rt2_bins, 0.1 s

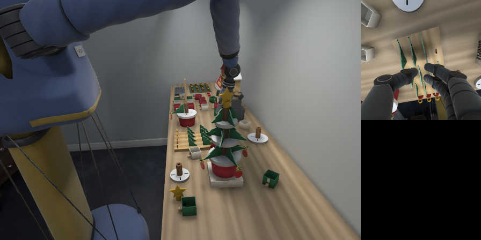R 768 -59 139, -16 9 -98, -52 -85 0, 13, tips 0 -18 177, 15 17 178, -15 17 178. Base. Camera 356 -969 611, 18 88 -43, 97 -23 -6

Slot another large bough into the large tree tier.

0 131 124 122 128 128 143 233 128 128 128 128 128 128 128 128 128 128 128 128
